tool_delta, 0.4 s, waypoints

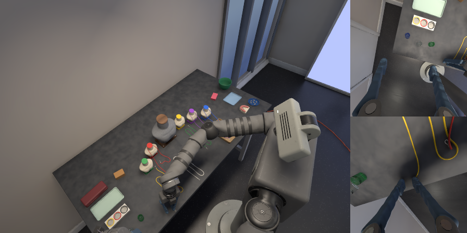R -105 1130 343, -8 98 -19, 88 16 44, 21. L -258 931 138, -14 98 11, 62 0 79, 124. Camera 1999, -5 75 66, 100 7 0

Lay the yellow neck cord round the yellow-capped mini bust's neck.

R463515508497494469501 L500500500
